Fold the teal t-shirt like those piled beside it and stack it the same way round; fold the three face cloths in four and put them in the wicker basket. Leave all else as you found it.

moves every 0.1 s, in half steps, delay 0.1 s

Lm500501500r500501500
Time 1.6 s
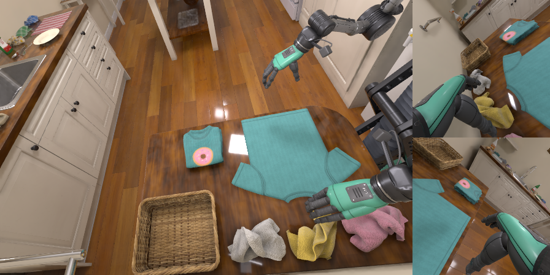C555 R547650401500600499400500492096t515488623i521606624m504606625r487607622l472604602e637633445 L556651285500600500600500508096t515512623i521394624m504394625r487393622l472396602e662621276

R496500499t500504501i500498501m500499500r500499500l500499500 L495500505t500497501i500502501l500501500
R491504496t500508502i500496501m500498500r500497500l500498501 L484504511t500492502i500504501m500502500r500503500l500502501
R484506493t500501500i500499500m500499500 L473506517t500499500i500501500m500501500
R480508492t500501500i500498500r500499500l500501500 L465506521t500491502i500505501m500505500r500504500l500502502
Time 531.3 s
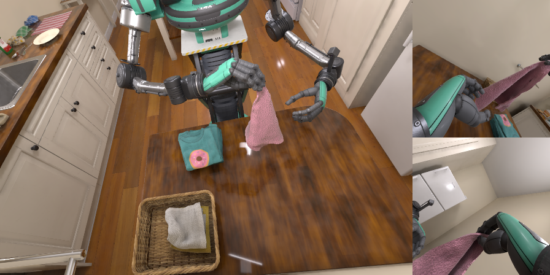C555 R516598348584546471552418525000t515549621i523557626m503556626r487548622l472551609e402617405 L548645364404517480479500598038t515479624i521426625m504427626r487426621l472424609e556636474

L474502503500496502500t500493499i500504499m500503499r500503500l500503500e496496521
L472502501500494500500t499501501i500501501m500501501e496496519
L474502501500494500500t500498500i500501500m500501500r500502500l500502500e496496519
L474500501500494502500t501491498i500505499m500503499e497496517
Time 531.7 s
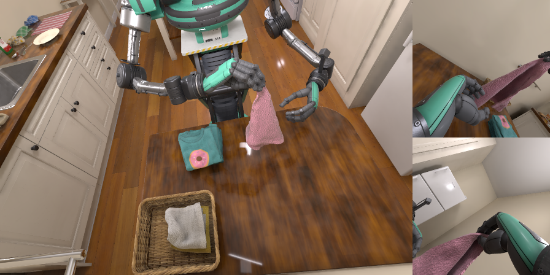C555 R516598348584546471553418524000t515549621i523557626m503556626r487548622l472551609e402617405 L542646364404516476476500597031t515475624i521429625m504429625r487429621l472427609e555635478

L473502499t500499500i500501500m500501500r500502500l500502500e498498513
L473502497498496500500t500497500i500503500m500501500e493500507
L475502495498496500500t499504501i500499501m500501501
L477500494t499500500m500501500r500501500l500501500
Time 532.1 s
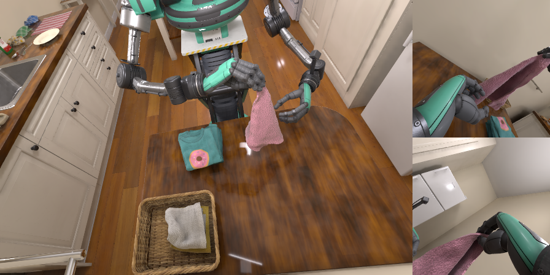C555 R516598348584546471552418524000t515549621i523557626m503556626r487548622l472551609e402617405 L537646364405515473473500596026t515471624i521432625m504430625r488431621l472429609e555635481

L478500494500498502500t500495499i500502500m500502500l500501500e501498504
L480500494500496502500t500500501i500501500m500501500e503498504
L484502493t501497499i500503499r500501500l500501500
L485502495500498500500t500504501i500501500m500501500
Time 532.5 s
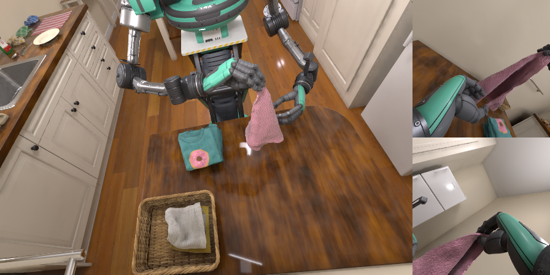C555 R516598348584546471553419525000t515549621i523557626m503556626r487548622l472551609e402617405 L532646362405514471470500596023t515470624i521433625m504432625r488432621l472430609e554635482

L489500496i500500501e506498501
L493500497i500499501e511496502
L498500498e506498501
hold
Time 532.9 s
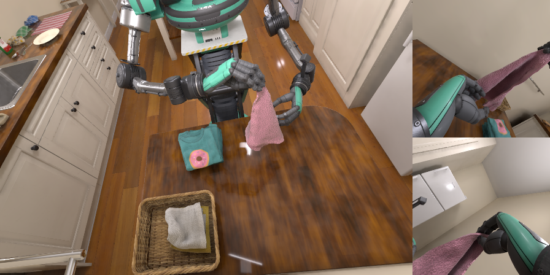C555 R516598348584546471553419525000t515549621i523557626m503556626r487548622l472551609e402617405 L530646361406514470470500595025t515473624i521433626m504433625r488433621l472430609e554634482

hold
hold
hold
hold
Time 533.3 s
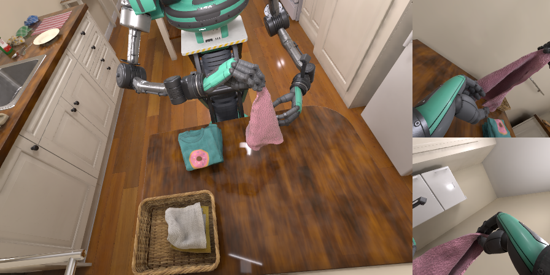C555 R516598348584546471552418524000t515549621i523557626m503556626r487548622l472551609e402617405 L530646361406514470470500595025t515473624i521433626m504433625r488433621l472430609e554634482

L496500499
L493500497
L489502496
L487502496
L485502495
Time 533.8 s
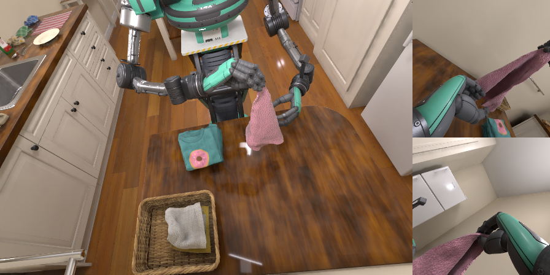C555 R516598348584546471553418525000t515549621i523557626m503556626r487548622l472551609e402617405 L529647361406514470470500595025t515473624i521433626m504433625r488433621l472430609e554635481

L483502495
L483502495
L485502495
L485502495e502500498
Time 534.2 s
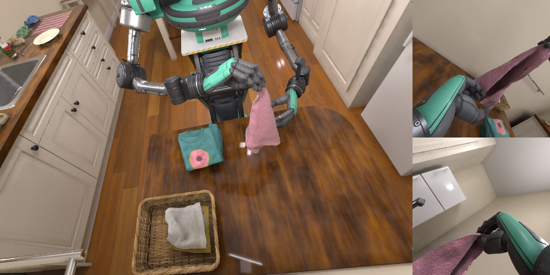C555 R516598348584546471553418525000t515549621i523557626m503556626r487548622l472551609e402617405 L525647360406514470470500595025t515473624i521433626m504433625r488433621l472430609e553635481

L487502494e508500498
L489502496e508500498
L491502498
L496500499
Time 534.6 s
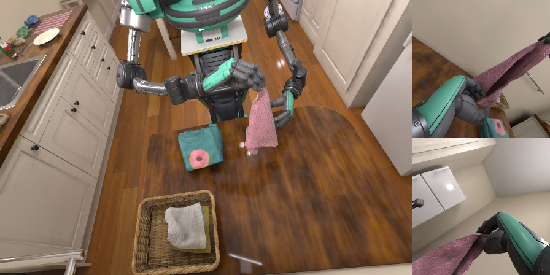C555 R516598348584546471552418524000t515549621i523557626m503556626r487548622l472551609e402617405 L523648359406514470470500595025t515473624i521433626m504433625r488433621l472430609e553635480

hold
hold
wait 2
L498500498t500499500i500502499m500502500r500502500l500502500
L493500497t500497500i500504500l500503500
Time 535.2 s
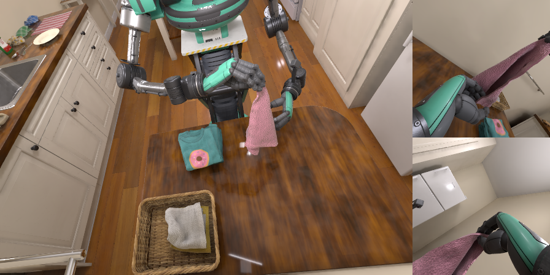C555 R516598348584546471553419525000t515549621i523557626m503556626r487548622l472551609e402617405 L522648359406514470470500595025t515473624i521433626m504433625r488433621l472430609e553635480

L493500497t500497499i500503499m500501500r500506500l500507500
L493500497t501490497i500506498m500502499r500506500
Lt500498500i500502500m500501500r500503500l500502500
Lt501493499i500504500m500502500r500503500l501503500
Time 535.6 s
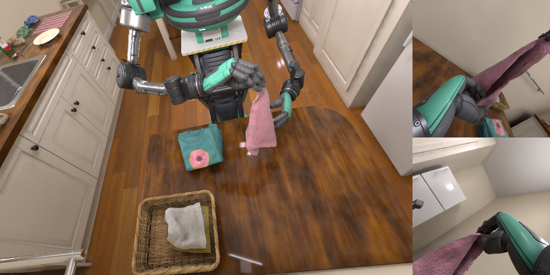C555 R516598348584546471553418525000t515549621i523557626m503556626r487548622l472551609e402617405 L521648358406514470470500595015t515467623i521439624m504435625r488439621l472437609e553636479

Lt499504501i500498501r500499500l500499500
Lt499500500i500501500r500502500l500502500
Lt500493498i500504499m500503499r500503500l500503500
Lt500501500i500499500m500499500r500501500l501500500
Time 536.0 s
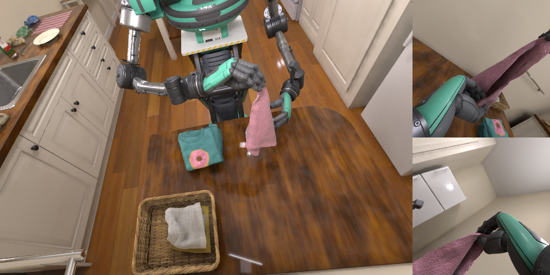C555 R516598348584546471553418525000t515549621i523557626m503556626r487548622l472551609e402617405 L521648358406514470470500595015t515467624i521439625m504437625r488440621l472438609e553636479

Lt501495499i500503499m500502500r500502500l500502500
Lt500505502i500497501r500497500l500497500
Lt500500501i500501500m501500500r500502500l500502500
Lt501491497i500505498m500502499l500502500
Lt500501500i500499500m500500501r500501500l500501500
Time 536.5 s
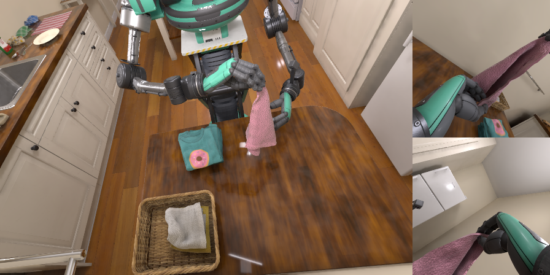C555 R516598348584546471552418525000t515549621i523557626m503556626r487548622l472551609e402617405 L521648358406514470470500595011t515465624i521440625m504438625r488441621l472439609e553636479

Lt500493498i500503499m500502500r500502500l500502500
Lt501489496i499505499m500504499
Lt502483494i499509497m500505498
Lt502483493i499509497m500505498r500501500l500501500
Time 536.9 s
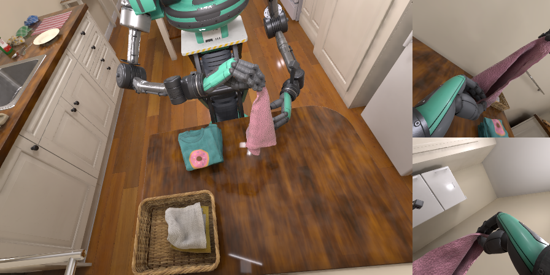C555 R516598348584546471552418525000t515549621i523557626m503556626r487548622l472551609e402617405 L521648358406514470470500595002t516458622i521443624m504441624r488443621l472441609e553636479

Lt503480491i500512496m500506498r500501500l500501500
Lt503476488i500515494m500507497r500502500l500502500
Lt504474486i499517493m500508497
Lt504473485i498518493m501508497r500502500l500502500
Lt504473485m501508497
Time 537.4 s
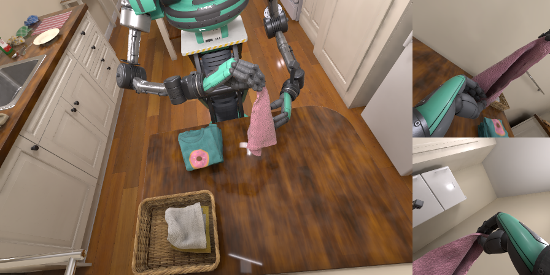C555 R516598348584546471552418525000t515549621i523557626m503556626r487548622l472551609e402617405 L521648358406514470470500595000t516456622i521443624m504443624r488445621l472443609e553636479

Lt505473485m501508497r500502500l500502500
Lt505472484i502518492m501508496
Li503519492m501509496
Lr500501500
hold
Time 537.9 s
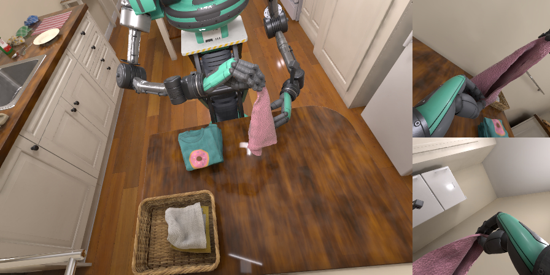C555 R516598348584546471552418525000t515549621i523557626m503556626r487548622l472551609e402617405 L521648358406514470470500595000t514455622i516444625m504444624r488448621l472446609e553636479

hold
Ll501501500
hold
L502498500
R500498500502500502500 L508498498499500496500
R502498500505498503500 L512496500498502492500
R502498500505498503500 L515496501498504490500
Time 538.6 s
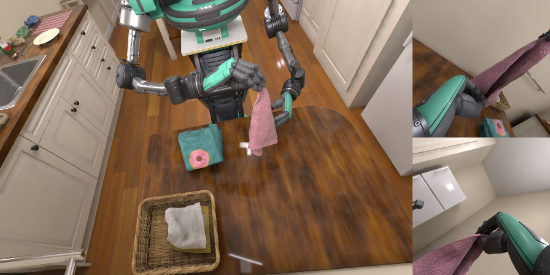C555 R516598348584547472553419524000t515549621i523557626m503556626r487548622l472551609e402617405 L522648358406516470470501595000t515455622i517444625m504444624r488448621l473447609e553636479

R502500500505498503500 L516496501498504490500
R500500500507498505500 L518494499498504488500
R500498500507498507500 L518492499498502488500
R502496500507498507500 L520492500498502488500
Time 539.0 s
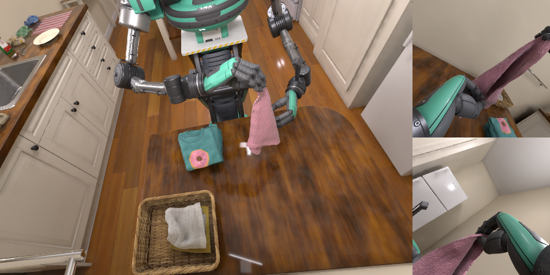C555 R517598348583550476555419521000t515549621i523557626m503556626r487548622l472551609e402615403 L525647358407523473473505596000t515455622i517444625m504444624r488448621l473447609e557635478

R502498500507500507500 L520494500498504488500
R502498500509500506500e491476485 L522492500497504486500t505472484
R502498500510500508500 L522490500497504486500
R502496498510500508500 L524490499497504486500
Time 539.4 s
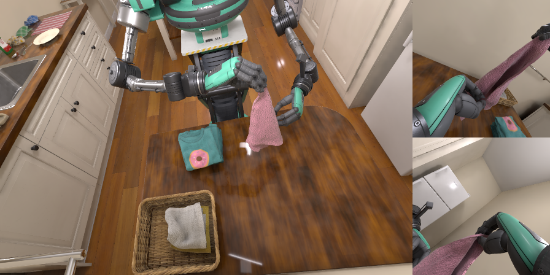C555 R517598348580556480559421517000t515549621i523557626m503556626r487548622l472551609e400611400 L530646358408531474476509597000t515455622i517444625m504444624r488448621l473447609e562633478

R502498500510500508500 L524490499497502486500
R504498501512500510500 L524488499497502486500
R504498499512502510500 L524488499499504486500i503521491r500501500
R504498499512502510500 L528488499499504484500
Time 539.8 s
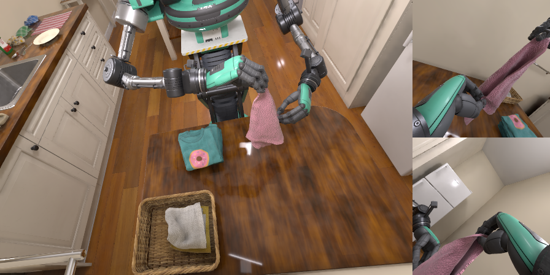C555 R518598348576563484564424510000t515549621i523557626m503556626r487548622l472551609e399606397 L535644358412540476479513597000t516454621i517443625m504446623r488448621l473447609e567632477

R502500500512504510500 L528488499497504484500t503473485
R502500500514504511500 L526486499497502484500
R502500500514506511500 L526484497499502484500t501472484m500505498l500501500
R504498499514508511500 L526486497499502484500i498522490r500501500
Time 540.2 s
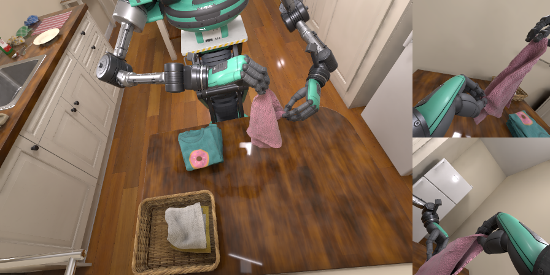C555 R518598348571570489570429501000t515549621i523557626m503556626r487548622l472551609e398600394 L541642357416550477483516597000t520453621i521443626m505449622r488449621l473447609e572629476

R504500499514508511500 L526484499499502484500
R504500499514508511500 L526484499499502484500
R504502499516510511500 L528484499499502484500l500501500
R504502499516512511500 L528484497499502484500
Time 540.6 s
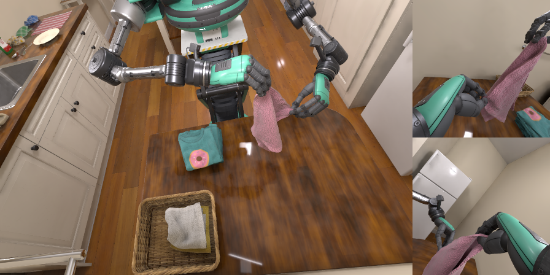C555 R519599348564576493576436490000t515549621i523557626m503556626r487548622l472551609e397594391 L547639357422559478486519597000t521453622i524443626m504451622r488450621l473448609e577626475

R504502499517512513500e495460487 L526482497499502482500
R504502499517514513500 L526482497499502484500
R504504499516516511500 L524484497501502484500
R504504499516516511500 L524484497501502484500
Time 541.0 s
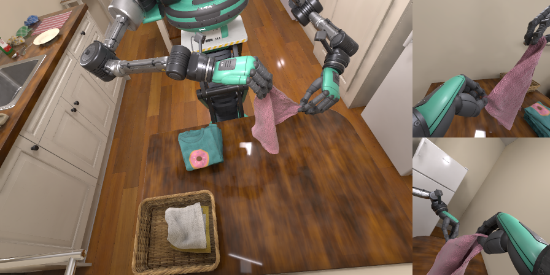C555 R519600348556582497579445475000t515549621i523557626m503556626r487548622l472551609e397586388 L553636356430568479490521597000t521453622i524443626m504451622r488450621l473448609e582623474

R504506499516516511500 L524482497501500484500
R504508499516518511500 L524484495501500484500
R504508499516520511500 L522484496501500485500
R504508499516522511500 L522484496501500485500
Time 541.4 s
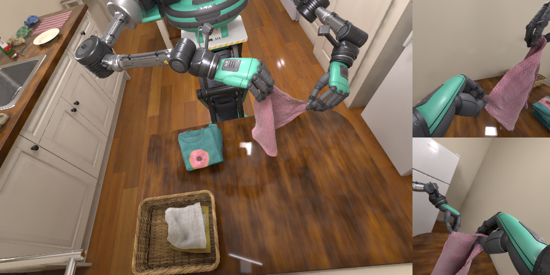C555 R520602348550587501579455459000t515549621i523557626m503555626r487548622l472551609e398581386 L558633355439576479493521598000t521453621i524443626m504451622r488450621l473448609e587620472

R504510499516522511500e511480492 L522486496501500485500
R504510499514522510500 L522486496501500485500
R504510501514522510500 L520486496502500487500
R504512501514524510500 L518486497502500487500
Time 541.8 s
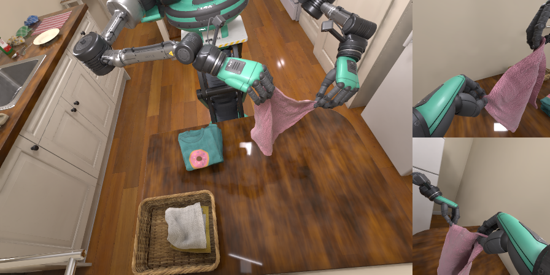C555 R521604348543590504575467442000t515549621i523557626m503555626r487548622l472551609e400577385 L563630355447582480495521598000t521453621i524443626m504451622r488450621l473448609e591616470

R502514500514526508500 L518488497504500487500
R504514499512526508500 L518488497504500487500
R504514501510524508500 L517488495504498487500
R504516501510524508500 L515490495502498489500
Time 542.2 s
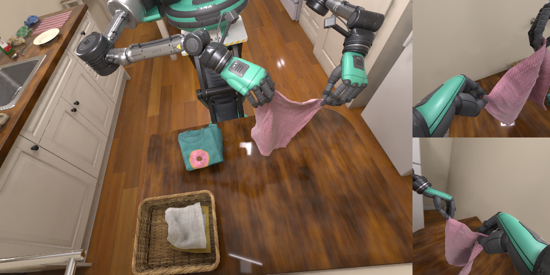C555 R521607348538592505565477427000t515549621i523557626m503555626r487548622l472551609e403577383 L567628354455587482497519598000t521453621i524443626m504451622r488450621l473448609e594613468

R502518502509526506500 L513490495502500489500
R502518500509526506500 L513492495504500489500
R502518502507524507500 L513492495504498491500
R502518500505524507500 L511494496504498491500
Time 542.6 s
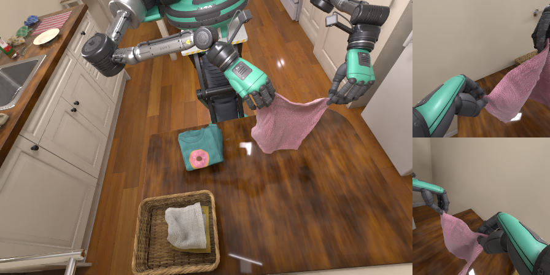C555 R522611348534594505551486415000t515549621i523557626m503555626r487548622l472551609e408578382 L571626353462591484497517599000t521453621i524443626m504451622r488450621l473448609e597610466

R502518502505524505500 L509494496504500491500
R502518502505524505500e523496494 L509494496504500491500
R504518501503524506500 L509494496505498493500
R502518500503524506500 L507496497503498493500
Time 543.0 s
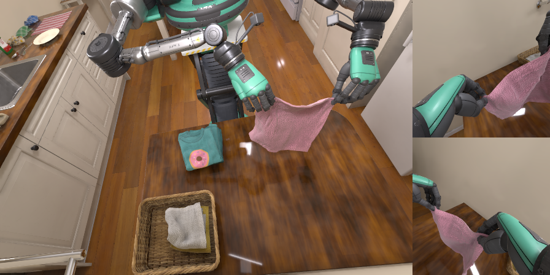C555 R522615348531595503536491407000t515549621i523557626m503555626r487548622l472551609e412578381 L573625352468594486498514599000t521453621i524443626m504451622r488450621l473448609e599607464

R502518502503522504500 L507496495503500493500
R502518502501520504500 L506498497505500493500
R502518502501518504500 L506496497505498495500
R502518502501518504500 L504498497503498495500
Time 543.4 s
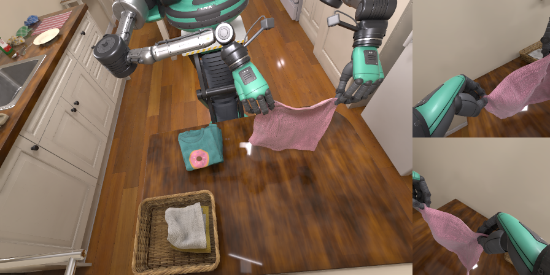C555 R523619348528596499521493403000t515549621i523557626m503555626r487548622l472551609e417579380 L575625351472595489497511599000t521453621i524443626m504451622r488450621l473448609e601604462

R502516502499518504500 L503500495503500495500
R500514500498516502500 L503498495503500495500
R500514502498514502500 L504498497503500495500
R500514502498514502500 L502500498504500497500
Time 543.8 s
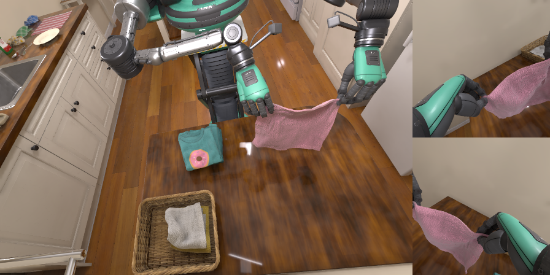C555 R523623348526596496509493401000t515549621i523557626m503555626r487548622l472551609e421581380 L576625350475596491497508600000t521453621i524443626m504451622r488450621l473448609e602603460

R502510502498510502500
R500504500500506502500 L502500500502500498500
R500500500
L500498500
